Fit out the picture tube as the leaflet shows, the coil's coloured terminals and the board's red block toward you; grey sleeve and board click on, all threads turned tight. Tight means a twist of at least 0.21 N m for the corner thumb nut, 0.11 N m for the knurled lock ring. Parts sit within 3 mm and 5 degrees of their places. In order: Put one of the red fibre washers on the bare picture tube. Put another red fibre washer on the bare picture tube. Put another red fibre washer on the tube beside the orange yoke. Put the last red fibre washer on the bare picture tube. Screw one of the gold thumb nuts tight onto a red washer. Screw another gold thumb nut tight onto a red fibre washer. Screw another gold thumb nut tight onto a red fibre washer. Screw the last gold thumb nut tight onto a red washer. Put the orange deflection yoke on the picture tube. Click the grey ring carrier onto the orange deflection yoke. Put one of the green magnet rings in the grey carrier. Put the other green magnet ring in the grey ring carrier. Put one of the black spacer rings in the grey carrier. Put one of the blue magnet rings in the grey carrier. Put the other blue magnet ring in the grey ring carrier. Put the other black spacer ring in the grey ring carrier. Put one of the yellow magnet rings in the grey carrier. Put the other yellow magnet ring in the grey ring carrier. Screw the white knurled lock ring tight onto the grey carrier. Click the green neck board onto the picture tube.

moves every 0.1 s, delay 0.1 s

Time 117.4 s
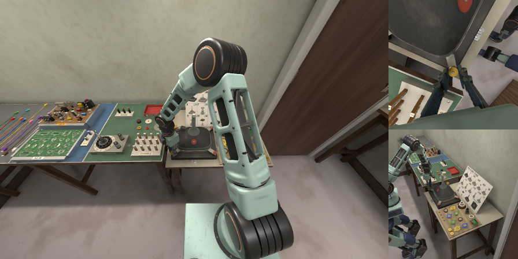C548 R467665356499600500559501419026e514526326

R500500500500554499500
R500500500500553500500
R501500500500554500500
R501500500500554500500
R501500500500554500500
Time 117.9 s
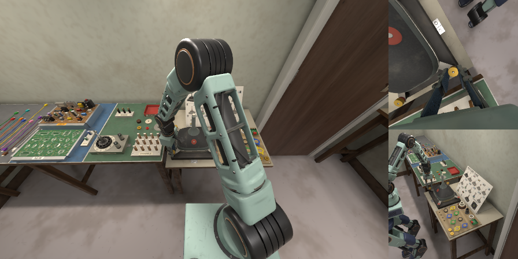C548 R467665356499600500462500407026e504524320

R500500499499555500500
R500500499499554500500
R500500499500553500500
R501500499500553500500
R501500499500554500500
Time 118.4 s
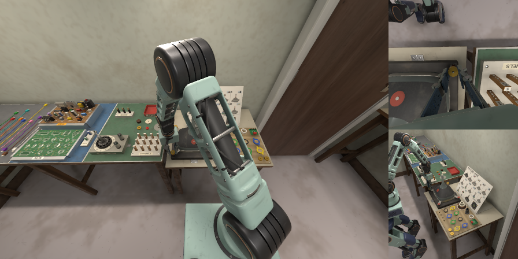C548 R467665356499600500401499485026e495523314

R500501499500554500500
R500501499500553500500
R500501499500553500500e480505486
R500501499499553500500
R500501499500554499500
